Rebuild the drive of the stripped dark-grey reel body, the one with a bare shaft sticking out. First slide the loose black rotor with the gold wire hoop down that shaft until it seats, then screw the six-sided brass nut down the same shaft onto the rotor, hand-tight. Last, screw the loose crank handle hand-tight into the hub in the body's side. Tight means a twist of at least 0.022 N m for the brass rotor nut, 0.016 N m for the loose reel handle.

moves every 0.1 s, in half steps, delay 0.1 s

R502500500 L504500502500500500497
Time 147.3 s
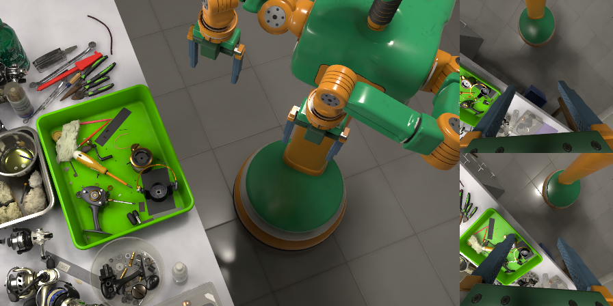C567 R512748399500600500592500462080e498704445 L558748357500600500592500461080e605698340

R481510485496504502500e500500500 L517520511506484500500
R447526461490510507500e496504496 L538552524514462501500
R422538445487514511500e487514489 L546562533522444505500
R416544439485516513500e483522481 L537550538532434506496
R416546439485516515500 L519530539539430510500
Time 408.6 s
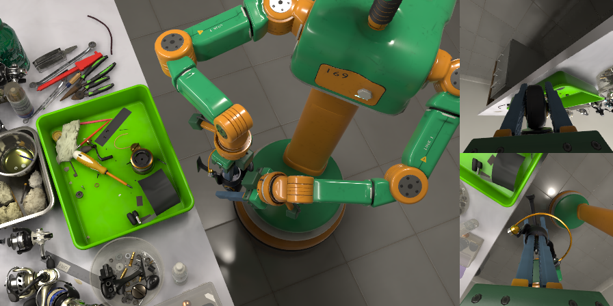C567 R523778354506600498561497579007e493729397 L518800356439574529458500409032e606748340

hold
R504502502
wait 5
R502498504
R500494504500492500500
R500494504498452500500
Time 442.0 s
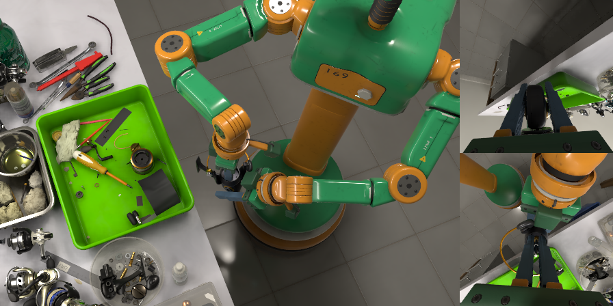C567 R523779354507600498466500406007e493731397 L518800356439574529458500409032e605748341

R504504502504578500500
R502506502506578500500
R502506502506578498500
R502506502504580498500
R502506502504580500500
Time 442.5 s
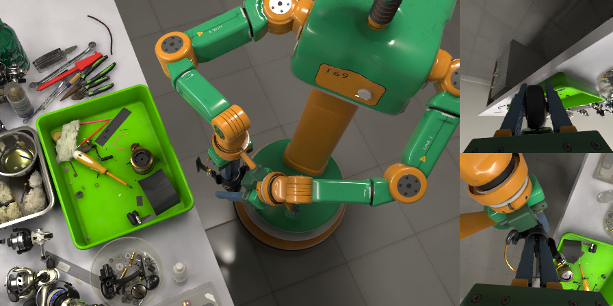C567 R523779354507600498414505449008e493731397 L518801356439574528458500409032e605748341

R504506502506578500500
R504506502506578500500
R504504502504578500500
R502504502504578500500
R502506502504570500500
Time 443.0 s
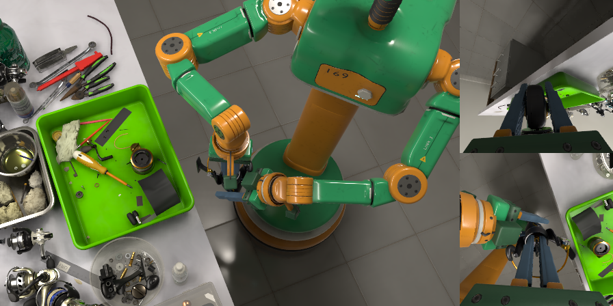C567 R523779354507600498402507517008e493732397 L518800356439574529458500409032e606749341

R502506502504550500500
R502506502502534500500
R502506502502528502500
R502506502502528502500
R504506502502528500500
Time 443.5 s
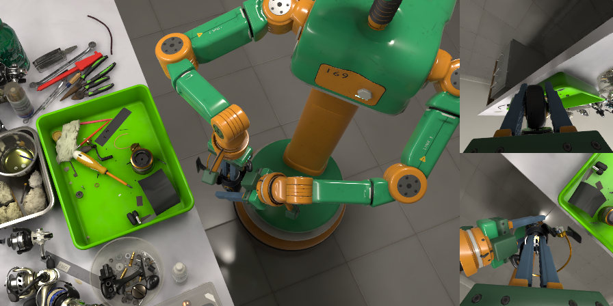C567 R523779354507600498417507556008e493733397 L518801356439574529458501409032e605749341

R504506502502538500500
R502506502504556500500
R502506502504570500500
R502504500504578500500
R502506500504570500500
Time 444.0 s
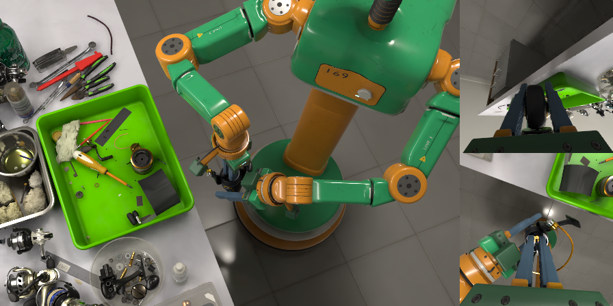C567 R523779354508600498453506588008e494733397 L518801356439574529458501409032e605749341

R502506502504550502500
R502506502502534502500
R502506502502528500500
R502506502502528500500
R502504502502528502500
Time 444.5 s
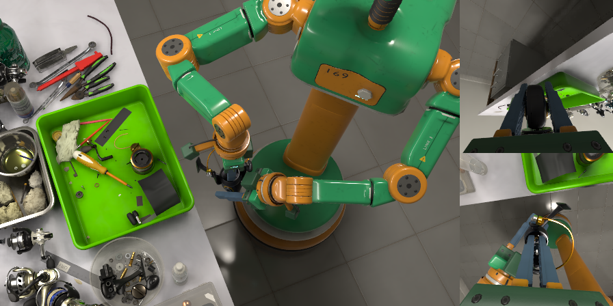C567 R523779354507600498486503599007e494734397 L518801356439574529458501409032e605749341

R502506502502528502500
R502506500502528500500
R502506502502526500500
R500504502502526500500
R500506502502528500500
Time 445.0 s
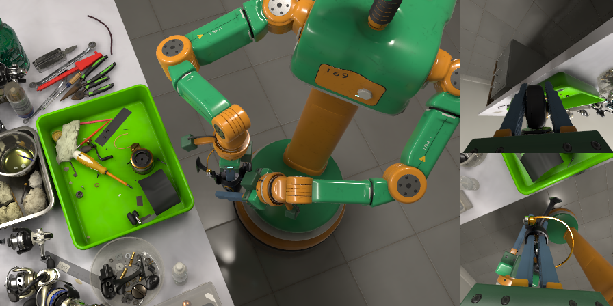C567 R523779354507600498510502600007e494734397 L518801356439574529458501409032e605748341

R502506502502528502500
R502506502502536502500
R502500502500492500500 L504498502500500500500
hold
hold
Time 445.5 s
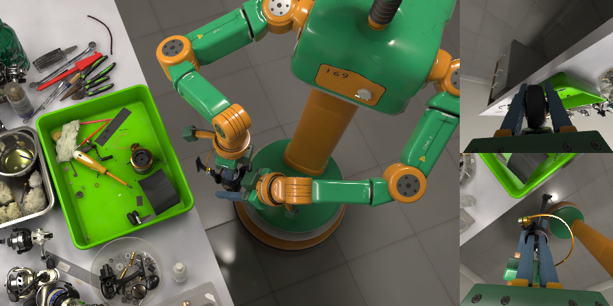C567 R523779354507600498525501597007e494734397 L518800356440574529457501410032e605748341

hold
hold
hold
hold
hold
